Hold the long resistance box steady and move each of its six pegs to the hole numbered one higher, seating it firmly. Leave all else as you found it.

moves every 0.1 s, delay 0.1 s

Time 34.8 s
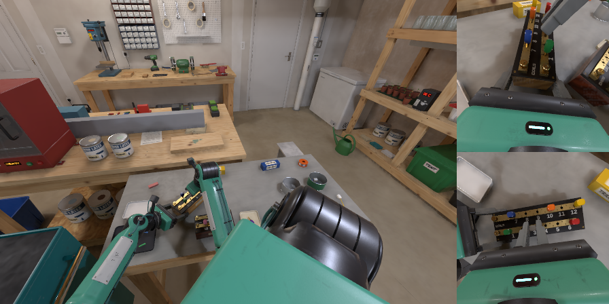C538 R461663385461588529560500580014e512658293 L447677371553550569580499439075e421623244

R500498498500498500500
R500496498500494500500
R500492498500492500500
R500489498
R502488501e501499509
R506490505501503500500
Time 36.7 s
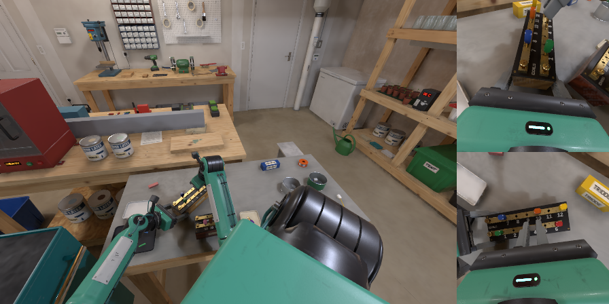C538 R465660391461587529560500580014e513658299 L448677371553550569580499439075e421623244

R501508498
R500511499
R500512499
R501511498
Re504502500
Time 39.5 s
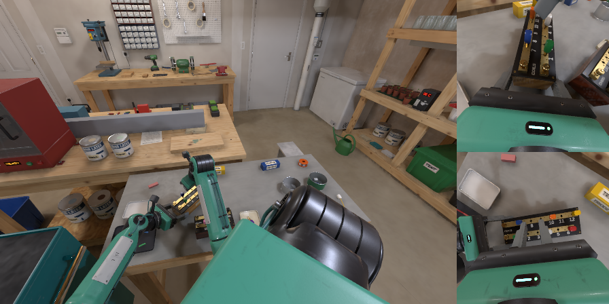C538 R453655385461587529560500580025e503656294 L447677371553550569579499439075e421623244

R484508491
R492511495
R497512497
R500511498
R500508499
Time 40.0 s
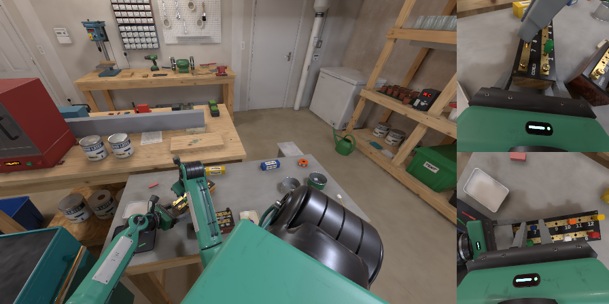C538 R447660382461587529560500580025e501655290 L448677371553550569580499439075e421623244

R500504499
hold
R501499498
hold
hold
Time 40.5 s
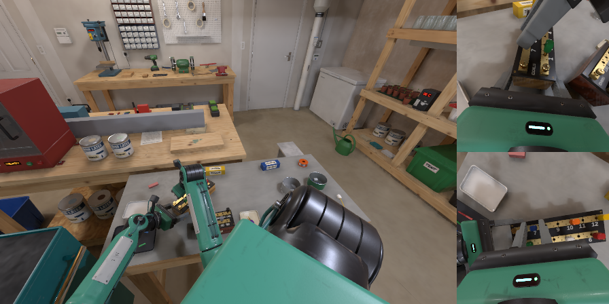C538 R447663382461587529560500580025e501656289 L448677371553550569580499439075e421623244

R500498499501500500475
hold
hold
hold
R500498498500498500500
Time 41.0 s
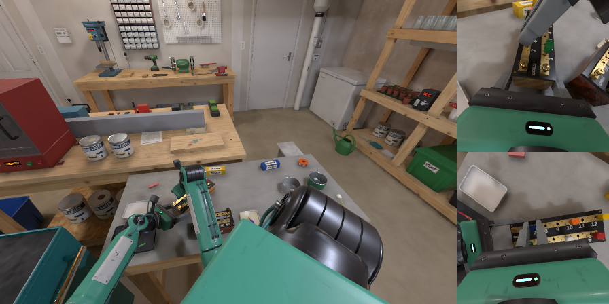C538 R447663382461587530560500580014e501656289 L448677371553550569580499439075e421623244

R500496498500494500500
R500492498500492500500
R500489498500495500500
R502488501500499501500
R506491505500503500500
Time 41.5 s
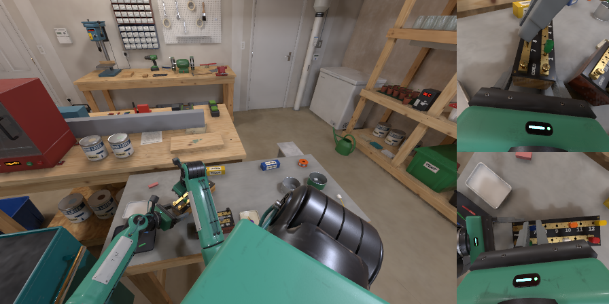C538 R448659382459587527554500584014e502655292 L448677371553550569579499439075e421623244

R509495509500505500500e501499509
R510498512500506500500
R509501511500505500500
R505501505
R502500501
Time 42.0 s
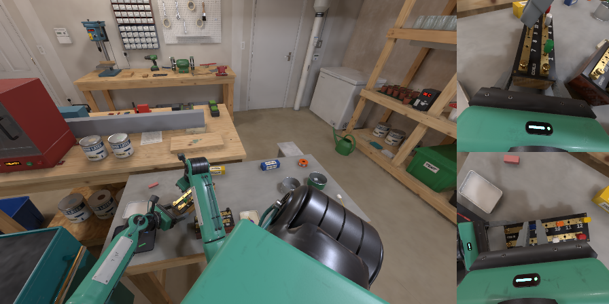C538 R452659387461587529560500580014e502655295 L448677371553550569579499439075e421623244

R501499499
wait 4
R501499498
R502499497
R502499497
R501500498
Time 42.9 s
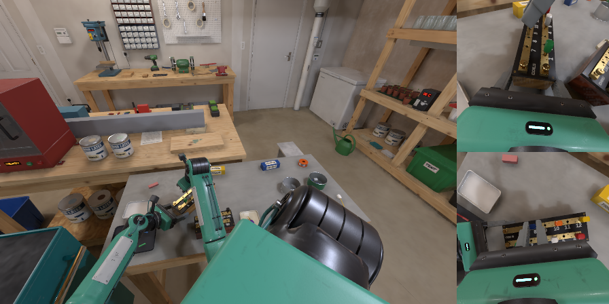C538 R452659387461587529560500580014e502655295 L448677371553550569579499439075e421623244

R501502499
R500503499
R500505498
R500508498
R501511499
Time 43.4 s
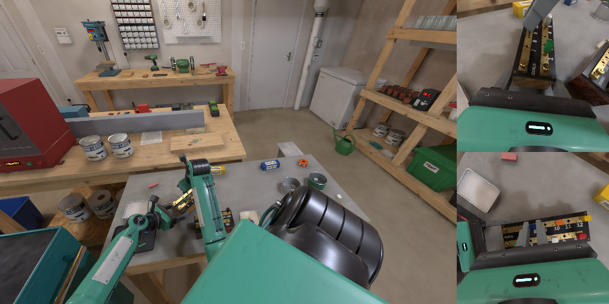C538 R452661387461587529560500580014e503656294 L448677371553550569579499439075e421623244

R500512499
R501510498
hold
hold
R500504499
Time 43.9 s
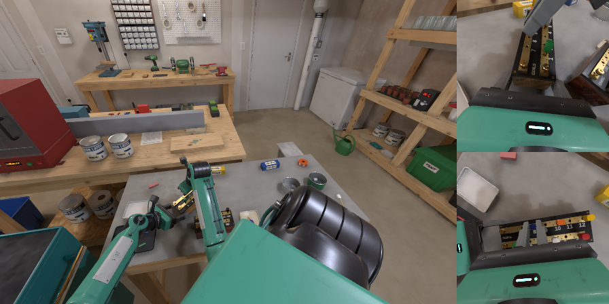C538 R452663388460586530560500580014e503656293 L447677372553550569580499439075e421623245

R500499499
R500498499
R500497498
hold
hold
hold
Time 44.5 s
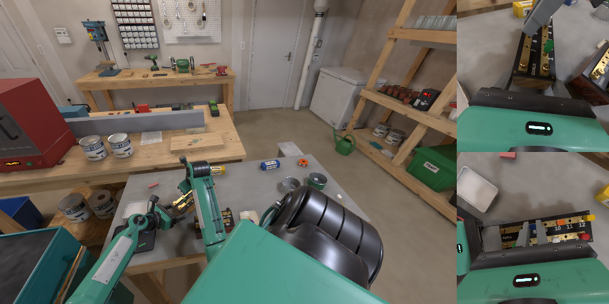C538 R452663387461587530560500580014e503656293 L448677371553550569580499439075e421623244

R500497498500500500511
hold
hold
R501499499
R501496499
R501490499e500499506
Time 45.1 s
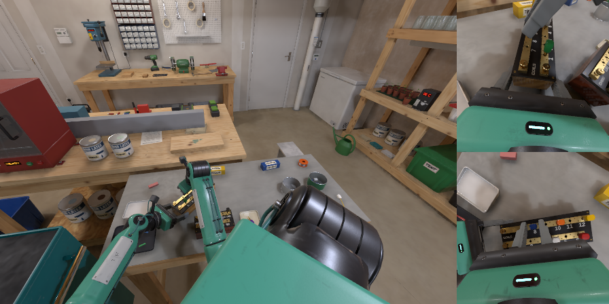C538 R452662387461587530560500580025e503656293 L448677371553550569580499439075e421623244

R501484494e499499504
R501481485e496499498
R500484476e496500489
R500493471500500499500e500502482
R500502473e503502480
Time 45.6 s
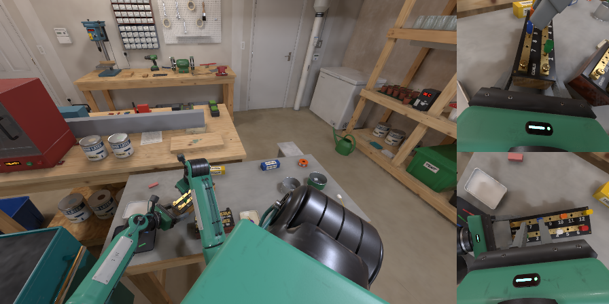C538 R452656380461587530560500580025e502656291 L448677371553550569580499439075e421623244

R500508481499500499500e504502484
R501511490
R500513495
R500511497
R500508499
